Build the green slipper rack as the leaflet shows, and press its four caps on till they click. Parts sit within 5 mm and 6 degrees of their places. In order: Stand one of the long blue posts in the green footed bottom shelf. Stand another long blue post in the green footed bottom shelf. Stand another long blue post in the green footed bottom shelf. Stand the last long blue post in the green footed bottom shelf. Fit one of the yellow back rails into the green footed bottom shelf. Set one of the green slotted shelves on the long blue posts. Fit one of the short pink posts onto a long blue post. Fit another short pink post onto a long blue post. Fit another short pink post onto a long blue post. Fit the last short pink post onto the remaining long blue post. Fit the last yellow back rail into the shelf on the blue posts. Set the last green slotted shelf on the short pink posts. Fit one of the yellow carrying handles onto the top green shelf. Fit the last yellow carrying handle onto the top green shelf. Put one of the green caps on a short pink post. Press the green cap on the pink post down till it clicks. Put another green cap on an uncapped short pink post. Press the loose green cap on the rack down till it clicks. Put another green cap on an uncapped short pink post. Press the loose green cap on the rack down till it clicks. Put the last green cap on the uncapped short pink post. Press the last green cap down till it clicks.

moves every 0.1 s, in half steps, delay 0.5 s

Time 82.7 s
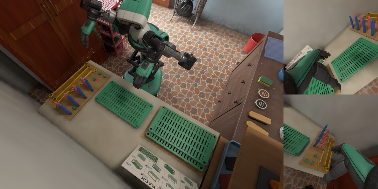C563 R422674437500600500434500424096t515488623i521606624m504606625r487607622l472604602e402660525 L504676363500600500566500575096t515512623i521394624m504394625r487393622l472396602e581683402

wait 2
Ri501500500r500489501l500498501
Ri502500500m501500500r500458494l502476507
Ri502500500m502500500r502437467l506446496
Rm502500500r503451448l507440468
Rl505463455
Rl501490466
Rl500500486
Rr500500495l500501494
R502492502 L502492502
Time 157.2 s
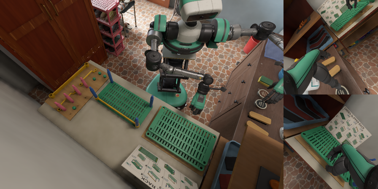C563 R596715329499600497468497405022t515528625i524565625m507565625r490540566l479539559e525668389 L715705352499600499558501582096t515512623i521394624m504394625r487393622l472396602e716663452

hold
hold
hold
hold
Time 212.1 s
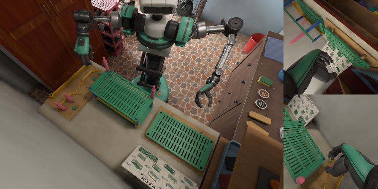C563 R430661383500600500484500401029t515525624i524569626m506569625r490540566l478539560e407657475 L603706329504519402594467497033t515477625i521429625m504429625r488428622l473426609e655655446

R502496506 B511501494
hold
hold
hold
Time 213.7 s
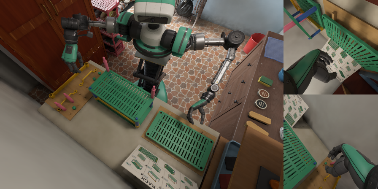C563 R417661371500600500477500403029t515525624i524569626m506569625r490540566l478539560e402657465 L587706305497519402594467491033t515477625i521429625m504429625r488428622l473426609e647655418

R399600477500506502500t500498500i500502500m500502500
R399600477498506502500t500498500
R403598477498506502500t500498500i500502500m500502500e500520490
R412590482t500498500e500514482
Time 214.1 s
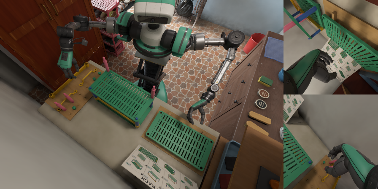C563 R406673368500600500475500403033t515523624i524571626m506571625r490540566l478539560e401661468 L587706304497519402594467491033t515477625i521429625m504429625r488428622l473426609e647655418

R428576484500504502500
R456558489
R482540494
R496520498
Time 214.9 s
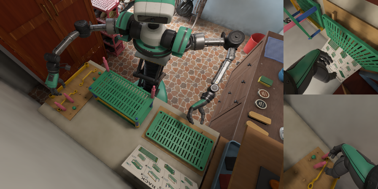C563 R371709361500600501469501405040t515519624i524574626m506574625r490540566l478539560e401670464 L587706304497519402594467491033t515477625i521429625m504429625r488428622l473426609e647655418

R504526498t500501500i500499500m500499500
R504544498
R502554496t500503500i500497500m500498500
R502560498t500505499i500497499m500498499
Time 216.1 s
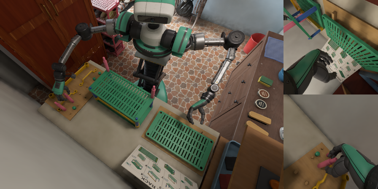C563 R371728360500600500469500405031t515524624i524570625m506571625r490540566l478539560e401675464 L587706304497519402594467491033t515477625i521429625m504429625r488428622l473426609e647655418

Rt500504500i500496500m500496500
Rt500504500i500496500m500496500
Ri500496500m500496500
Rt500503500i500496500m500496500
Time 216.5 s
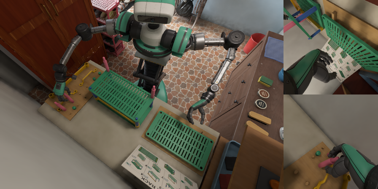C563 R371730360500600500469500405031t515524624i523570625m506570625r490540566l479539560e401676464 L587706304497519402594467491033t515477625i521429625m504429625r488428622l473426609e647655418

Rt500504500i500496500m500496500
Rt500499500i500495500m500498500
Rt500504499i500498499m500498499
Rt501513496i499496498m500495497r500500497l501500498
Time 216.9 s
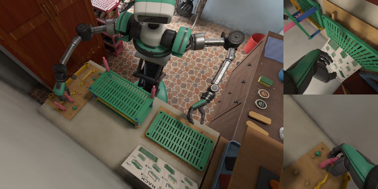C563 R371730360500600500469500405021t515528624i523564625m506565625r490540566l478539560e401676464 L587706304497519402594467491033t515477625i521429625m504429625r488428622l473426609e647655418

Rt502517495i499496498m500494497
Rt501515496i499495498r500500497l501500497
Ri499493498m499493498r500500497
Rr500500497l501500497
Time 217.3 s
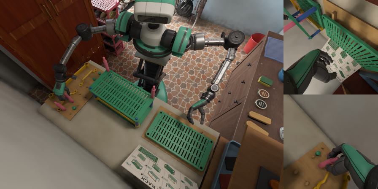C563 R371730360500600500469500405018t515528625i524560626m506562625r490540566l478539560e401676464 L587706304497519402594467491033t515477625i521429625m504429625r488428622l473426609e647655418

Rt501514496r500500497
hold
R500492500t501515496m500493497r500501497l500500498
R500478500i499492498l500500498
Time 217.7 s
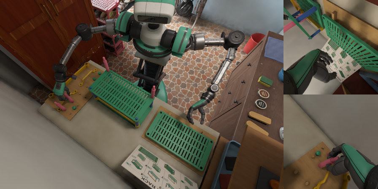C563 R371730360500600500469500405016t515531624i524561625m507562625r490540563l479539557e401676464 L587706304497519402594467491033t515477625i521429625m504429625r488428622l473426609e647655418

R508462498t501515495
R520448493t501516495m500492497r499501498l500501499
R546440483500502500500i498492497l500501499e498478496
R579436468500506500500
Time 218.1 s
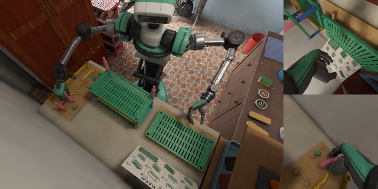C563 R371730360500600500469500405015t515531624i524561625m506562625r490540560l480539554e401676464 L587706304497519402594467491033t515477625i521429625m504429625r488428622l473426609e647655418

R605438459500506500500t501517494m500491496r500502499l500501499
R619436453500506500500t502519494i498490497
R621436453500508498500t502520493m499490495l500501499
R621436451500508498500e514476436
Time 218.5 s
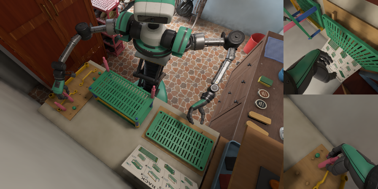C563 R374722359500600500468500405015t515531624i524561625m506562625r490541557l479540552e401675464 L587706304497519402594467491033t515477625i521429625m504429625r488428622l473426609e647655418

R619436451502508500500i499490496m499490496e518472432
R621436453502506500500e524472427
R621440453502506500500e532472419
R623440451500506500500e540468417
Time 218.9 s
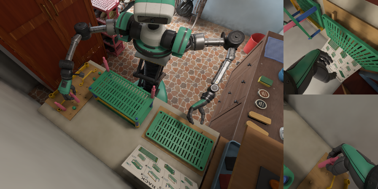C563 R394710351499600500464500407015t515531624i523561625m507562625r490543556l478541551e401671460 L587706304497519402594467491033t515477625i521429625m504429625r488428622l473426609e647655418

R625450451500508500500e550468411
R627456449500508498500e558468414
R629462449500508498500
R629468449500506500500
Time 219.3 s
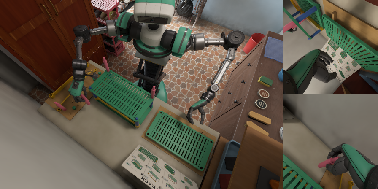C563 R418697341500600500459500409015t515531624i524560625m506561625r490543556l478542551e405666447 L587706304497519402594467491033t515477625i521429625m504429625r488428622l473426609e647655418

R631470450500506500500
R631470448500508500500e602470425
R631470448500508500500e614466433
R631472450498508500500t501516495i498492498m500492497
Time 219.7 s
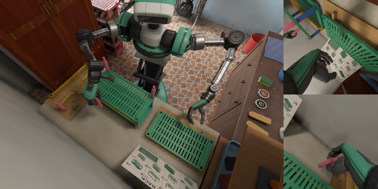C563 R444687331500600500454500411015t515531624i524560625m506562625r490543556l478542551e414660429 L587706304497519402594467491033t515477625i521429625m504429625r488428622l473426609e647655418

R623478453498506500500t501518494i498491497m500491496e627472453 Le500498500
R607486461500506500500t501519494m500490496e623472469
R575496472t501519493i498490496
R538510485498502500500
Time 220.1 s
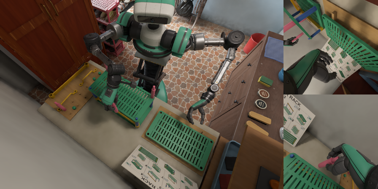C563 R470681321500600501449501414014t515532624i524560625m505562625r490543556l478542551e432654413 L587706304497519402594467491033t515477625i521429625m504429625r488428622l473426609e647655418

R510516494
Rt501513496i499494498m500493497
hold
hold
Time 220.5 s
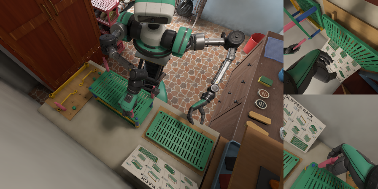C563 R493677312500600501445501416015t515531624i524560625m506562625r490543556l478542551e457648403 L587706304497519402594467491033t515477625i521429625m504429625r488428622l473426609e647655418

hold
R506506500500500502500
R510514500498500504500
R510522500
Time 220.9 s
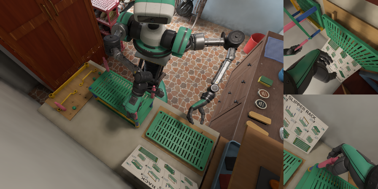C563 R496679311500600500445500416015t515531624i524561625m506562625r490543556l478542551e463648402 L587706304497519402594467491033t515477625i521429625m504429625r488428622l473426609e647655418

R504524500
R500524502
R498520502
hold
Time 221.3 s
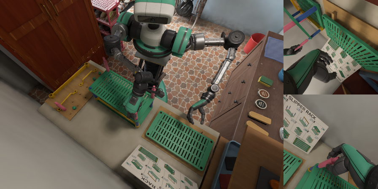C563 R497680310499600500445500416015t515531624i524560625m506562625r490543556l478542551e463649402 L587706304497519402594467491033t515477625i521429625m504429625r488428622l473426609e647655418

R500504500
Rt501515495i498492497
Rt502517495m500492497
Rt502519494i498491497m500491496
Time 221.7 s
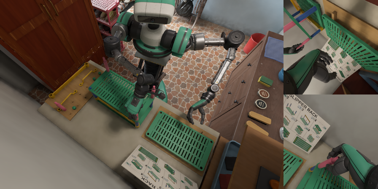C563 R497685311498600499445498416015t515531624i524560625m506562625r490543556l478542551e463651401 L587706304497519402594467491033t515477625i521429625m504429625r488428622l473426609e647655418

Rt501510498i499495499m500495498
Rt500499500i501500500m500500501
Ri500501500m500501500
Rt500499500i500502500m500502500
Rt500499500i500503500m500503500
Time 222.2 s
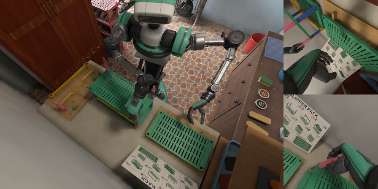C563 R497685311498600499445498416015t515531624i523561625m506562625r490543556l478542551e462651401 L587706305497519402594467491033t515477625i521429625m504429625r488428622l473426609e647655418

Rt500498500i500503500m500503500
Rt500496500i500504500m500504500
Rt500497500i500504500r500499504l500499503
Rm500503500
Ri500502500r500498507l501498506
R500492500r500500504
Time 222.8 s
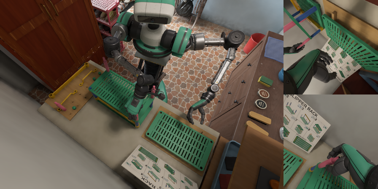C563 R497686310498600499445498416020t515529624i524563625m506564625r490543556l478542551e462651401 L587706304497519402594467491033t515477625i521429625m504429625r488428622l473426609e647655418

R500480500r500500503l500500503
R500460500r500500502l500500502
R500440502
R494428502
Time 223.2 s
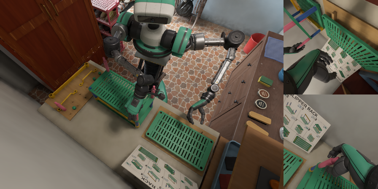C563 R497686311498600499445498416027t515525624i524567625m506568625r490542559l478541553e462651401 L587706304497519402594467491033t515477625i521429625m504429625r488428622l473426609e647655418

R484432506500502500500m501500500r500499501l501500501
R454454513t500499500i500501500m501501500e472474511
R411486522500504500500r500499501e417490520
R377508529500506500500t500498500i500502500m500501500e387502527
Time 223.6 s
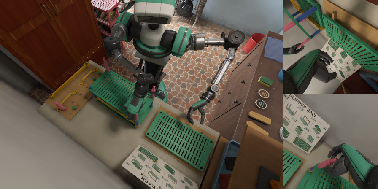C563 R497682310498600499445498416029t515525624i524568625m506569625r490541564l478540558e463650401 L587706304497519402594467491033t515477625i521429625m504429625r488428622l473426609e647655418

R365518530500508498500e385512535
R365518530500508498500m500501500e395514541
R369518532502506500500e405516545
R369518532502506500500t500499500i500501500m500501500e415514550
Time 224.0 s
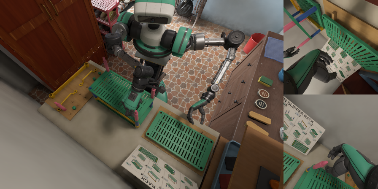C563 R494670312498600499444498417029t515525624i524569625m507569625r490540565l479539559e464645403 L587706304497519402594467491033t515477625i521429625m504429625r488428622l473426609e647655418

R369518532500508500500
R367522532500508500500t500498500i500501500m500501500
R369522530500506500500
R371530531502506500500i500501500m500501500
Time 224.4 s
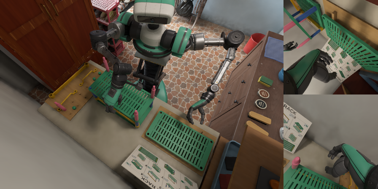C563 R468672317499600499440498420032t515523624i524570625m507570625r490540566l479539559e441646410 L587706304497519402594467491033t515477625i521429625m504429625r488428622l473426609e647655418

R373536531500508500500e451522551
R375542529500508500500i500501500m500501500e457522551
R375546529500508500500e463524547
R377550529500506500500t501499500i500501500m500501500e467530545
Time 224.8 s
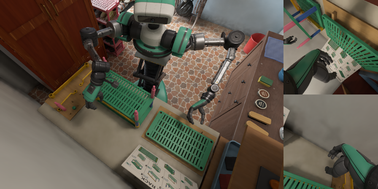C563 R442676324499600499437499423034t515522624i524571625m507571625r490540566l479539559e425650420 L587706304497519402594467491033t515477625i521429625m504429625r488428622l473426609e647655418

R377552531500506500500e471526541
R377554531500508500500t500499500e477526533
R377550529500508500500e483524526
R379548529500508500500t500499500i500501500m500501500e489522522
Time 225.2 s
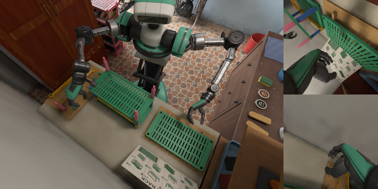C563 R417683330499600500433499426036t514521624i524572625m507572625r490540566l479539559e415655430 L587706304497519402594467491033t515477625i521429625m504429625r488428622l473426609e647655418

R379554531500506500500e492522512
R389548527498506500500
R405548523498506502500
R436540514
